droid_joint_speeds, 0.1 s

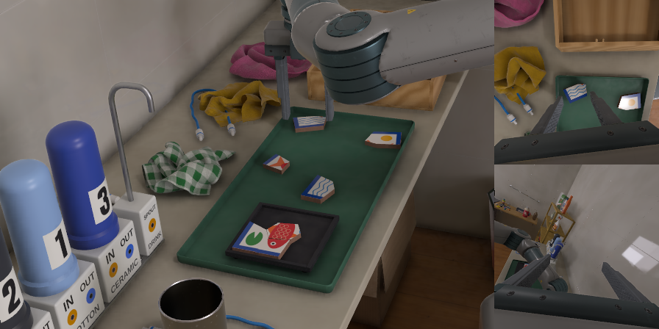R joints 63 31 -13 140 -113 87 7, 544 -103 485, 67 72 -21, 73 -56 40, 128. L joints 76 7 -84 84 -104 93 -18, 605 -59 37, 0 0 -100, -100 6 0, 67. Torso joints 558. Base. Camera 430 1235 739, 19 -83 -52, -98 -17 -9

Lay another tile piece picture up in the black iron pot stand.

[0.00, 0.00, 0.00, 0.00, 0.00, 0.00, 0.00, 0.00, 0.00, 0.02, 0.00, 0.04, 0.00, 0.00, 0.01, 0.47, 0.000, 0.000, 0.000, 0.00]
